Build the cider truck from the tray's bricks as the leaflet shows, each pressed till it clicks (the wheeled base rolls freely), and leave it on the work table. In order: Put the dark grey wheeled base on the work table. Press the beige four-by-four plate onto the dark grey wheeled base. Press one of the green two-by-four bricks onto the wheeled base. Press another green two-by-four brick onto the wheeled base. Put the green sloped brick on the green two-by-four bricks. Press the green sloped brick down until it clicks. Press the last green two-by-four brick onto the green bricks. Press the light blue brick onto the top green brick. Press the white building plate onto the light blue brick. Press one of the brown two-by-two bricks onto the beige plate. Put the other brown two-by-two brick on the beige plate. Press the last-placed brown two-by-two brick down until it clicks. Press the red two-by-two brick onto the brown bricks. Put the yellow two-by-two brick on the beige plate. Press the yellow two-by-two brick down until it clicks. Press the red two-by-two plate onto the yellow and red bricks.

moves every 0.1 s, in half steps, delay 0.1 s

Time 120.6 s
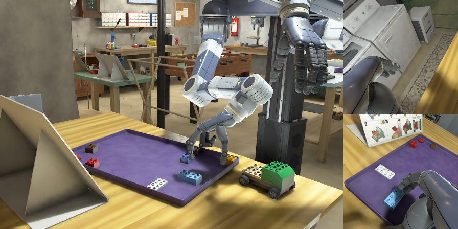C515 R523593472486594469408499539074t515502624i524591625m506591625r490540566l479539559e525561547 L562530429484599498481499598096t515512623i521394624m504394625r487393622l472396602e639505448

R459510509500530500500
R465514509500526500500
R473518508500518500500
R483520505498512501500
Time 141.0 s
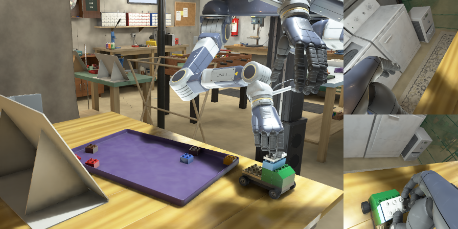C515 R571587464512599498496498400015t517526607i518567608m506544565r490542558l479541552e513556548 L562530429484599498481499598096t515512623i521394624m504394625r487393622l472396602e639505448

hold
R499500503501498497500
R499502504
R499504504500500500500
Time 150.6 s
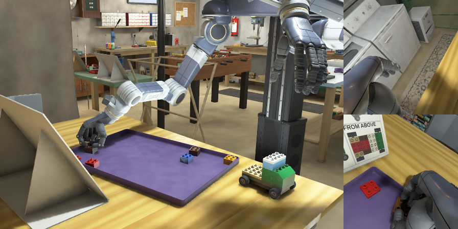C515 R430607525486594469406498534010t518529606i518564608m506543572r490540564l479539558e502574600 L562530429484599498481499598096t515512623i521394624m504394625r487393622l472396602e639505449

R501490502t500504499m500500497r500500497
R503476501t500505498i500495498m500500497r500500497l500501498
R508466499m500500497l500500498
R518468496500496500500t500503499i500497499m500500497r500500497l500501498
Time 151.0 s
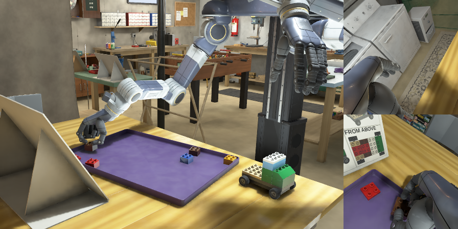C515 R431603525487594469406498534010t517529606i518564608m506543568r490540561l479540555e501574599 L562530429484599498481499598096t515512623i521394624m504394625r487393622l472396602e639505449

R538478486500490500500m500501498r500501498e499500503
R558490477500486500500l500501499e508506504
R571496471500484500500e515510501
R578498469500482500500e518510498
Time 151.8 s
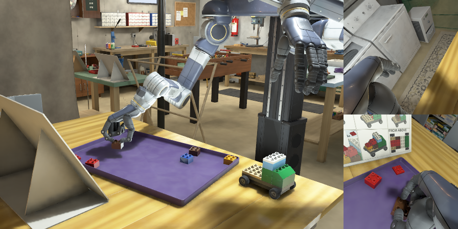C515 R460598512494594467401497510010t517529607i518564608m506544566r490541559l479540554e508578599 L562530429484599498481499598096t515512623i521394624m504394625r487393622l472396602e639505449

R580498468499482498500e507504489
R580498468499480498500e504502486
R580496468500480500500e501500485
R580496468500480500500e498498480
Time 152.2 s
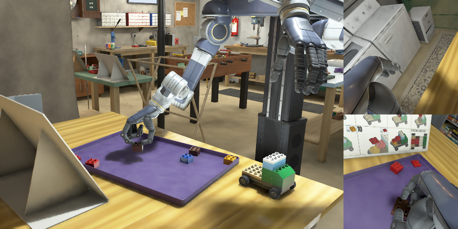C515 R478597504499594466400497495010t517529607i518564608m506544566r490541559l479540554e511579597 L562530429484599498481499598096t515512623i521394624m504394625r487393622l472396602e639505449

R580496468500482500500e497498478
R580496466498482501500e496496474
R578496467499480498500e493494471
R578496469499480498500e492492467
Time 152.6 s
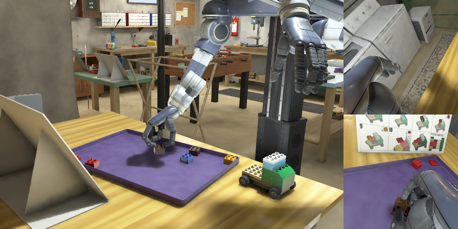C515 R496596496504594466402498481010t517529607i518564608m506544566r490541559l479540554e511579592 L562530429484599498481499598096t515512623i521394624m504394625r487393622l472396602e639505449

R580496468500480500500e493490464
R580496468500480500500e494488460
R578496467500482500500e495486458
R578496467500482500500t500504498e496486455
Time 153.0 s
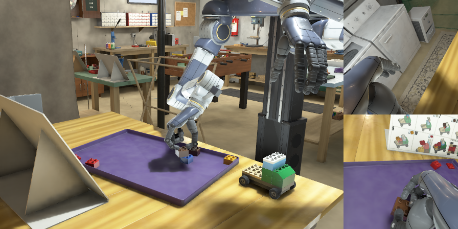C515 R514595488509594468406497467010t517529607i518564608m506544566r490541559l479540554e510577584 L562530429484599498481499598096t515512623i521394624m504394625r487393622l472396602e639505449

R580496468497480499500t500503498e497484453
R580496468497480499500t500504498
R578496467500482500500t500503499r499501500
R580496468500482500500
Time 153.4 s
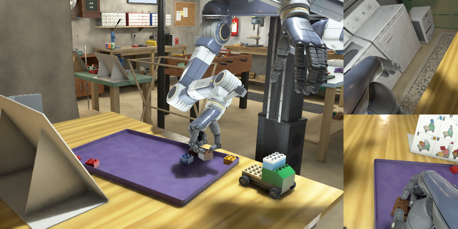C515 R531593481514594469412497453010t517529606i517565608m506544566r490541559l479540554e511574574 L562530429484599498481499598096t515512623i521394624m504394625r487393622l472396602e639505449

R580496468499480498500t501504498i501496498
R580496468499480498500i501495498m500500499r500501499l500501499
R578496469498480501500t501505498m500500498r500501498l500501498e514474445
R576496469498482501500t500503499i501497499e517472446
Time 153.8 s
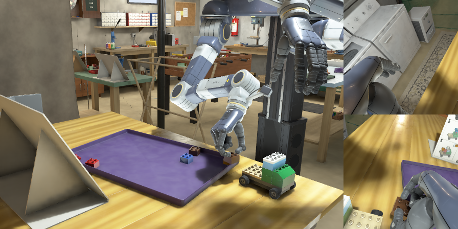C515 R549592473518594471419498441010t518529606i518565608m506544565r490542558l478541553e515570563 L562530429484599498481499598096t515512623i521394624m504394625r487393622l472396602e639505448

R569500472500484500500t500504498i501496498
R556506478499486498500t499503499i500497499m500500501r500500501l501499501
R536514487497490499500t500504499i500496499
R518518496t500503499i500497499r500499501
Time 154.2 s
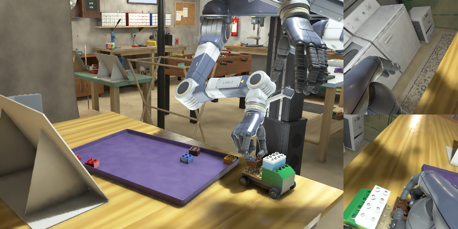C515 R562593467521594473426497433010t517529606i517565608m506544565r490542558l479541553e519567556 L562530428484599498481499598096t515512623i521394624m504394625r487393622l472396602e639505448

R507514502m500500501r500499501l500500501
R501506504500500500500
hold
hold
R502502499499500503500
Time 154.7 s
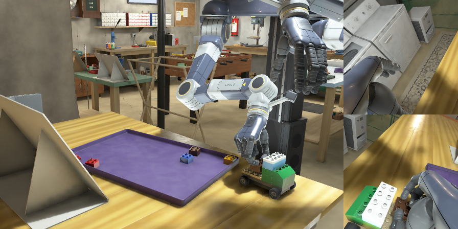C515 R563595467521594473426498433010t517529606i517565608m506544566r490542559l478541554e519567556 L562530429484599498481499598096t515512623i521394624m504394625r487393622l472396602e639505448

R505504496499502504500
R506506498499502504500
R506504498499500504500
R504506501
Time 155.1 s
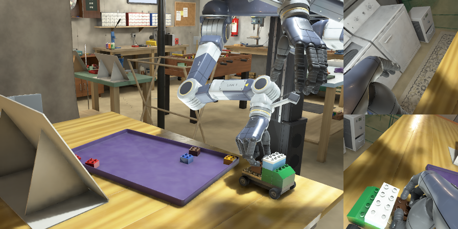C515 R563596466518594473426495433010t517529606i517565608m506544566r490542559l478541554e521566554 L562530429484599498481499598096t515512623i521394624m504394625r487393622l472396602e639505448

R503506501
R503506501
R501506502
R501508502
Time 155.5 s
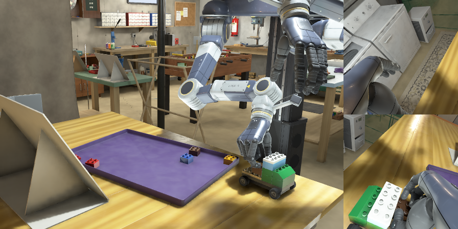C515 R564597466518595473426495433010t517529606i517565608m506544566r490542559l478541554e521566554 L562530429484599498481499598096t515512623i521394624m504394625r487393622l472396602e639505448

R501510504
hold
Rt500503499i501496498
Rt500504499i501495498r500500499
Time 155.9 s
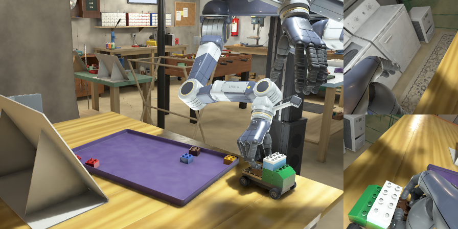C515 R564597466518595473426495433010t518530606i517565608m506544566r490542559l478541554e521567554 L562530429484599498481499598096t515512623i521394624m504394625r487393622l472396602e639505448

Ri501494498m500500498r500501498l500501499
Rt500505498l500501498
Rt500506498i501493497m500501497r500501498
R499504504
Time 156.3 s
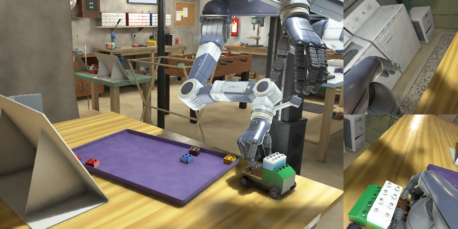C515 R564598466518595473426495433010t518530606i517565608m506544564r490542557l478542552e521567554 L562530429484599498481499598096t515512623i521394624m504394625r487393622l472396602e639505448

R499500504
R501500504
Rt500505498i501494497r500501499l500500499
R503504503t500503499i501496498
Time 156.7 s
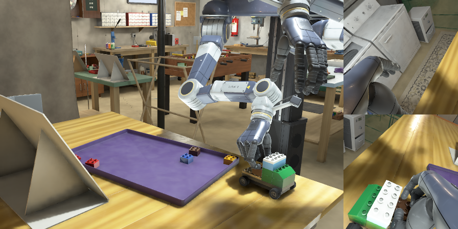C515 R564598466518595473426495433010t517530606i517565608m506545563r490543557l478542552e521567554 L562530429484599498481499598096t515512623i521394624m504394625r487393622l472396602e639505448

R501506504t500502499m500499502r500500501l501500501
Rr500499502l501499502
Rt500503499m500499502
Rt500504499
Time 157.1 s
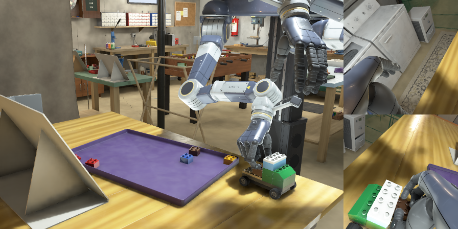C515 R564598466518595473426495433010t518530606i518565608m506544565r490543558l478541552e521567555 L562530429484599498481499598096t515512623i521394624m504394625r487393622l472396602e639505448

Ri501495498m500500499r500500499l500501499
R501506504t500506498i501493497
R501512502502500499500t501511496i502489495
R499520503501500497500t501513495i502487494
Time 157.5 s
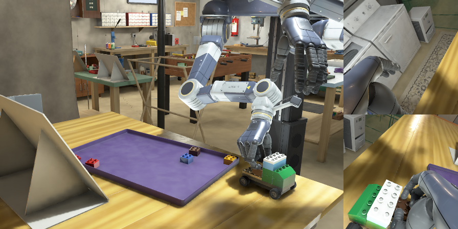C515 R564598466518595473426495433010t518530606i518565608m506544564r490542557l478542552e522567555 L562530429484599498481499598096t515512623i521394624m504394625r487393622l472396602e639505448

R497526505501502497500m500501499
R497530505503502497500r499501499
R499528503l500500499
R499526503
